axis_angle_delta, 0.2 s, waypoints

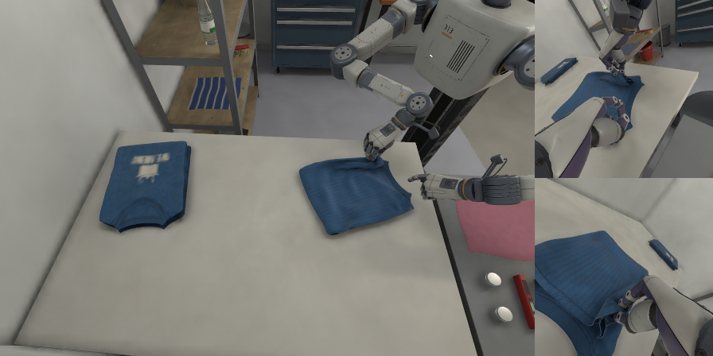R 460 103 859, 9 -1 -100, 99 -6 9, 1, tips 17 36 125, 22 52 126, 8 51 126, -13 47 122, -28 49 109. L 401 305 861, -18 -10 -98, -48 88 0, 0, tips 33 -78 95, 29 -110 121, 6 -40 64, -10 -38 59, -22 -37 55. Base. Camera 1064 439 1641, -24 -48 -84, -88 48 -2

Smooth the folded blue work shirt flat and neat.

right position: 0.1 0.8 -0.2; rotation: -0.14 0.36 0.92 0.4; gripper: 0.0; thumb: 0.4 4.2 -2.3; index: -0.4 -2.5 -1.2; middle: -0.3 -1.3 -0.7; ring: 0.0 0.0 0.0; little: 0.0 0.0 0.0
left position: -0.1 0.0 -0.1; rotation: -0.06 0.41 -0.91 0.3; thumb: 0.0 0.0 0.0; index: 0.0 0.1 0.0; middle: 0.0 0.0 0.0; ring: 0.0 0.1 0.1; little: 0.0 0.0 0.0
base: -0.1 0.0 0.0
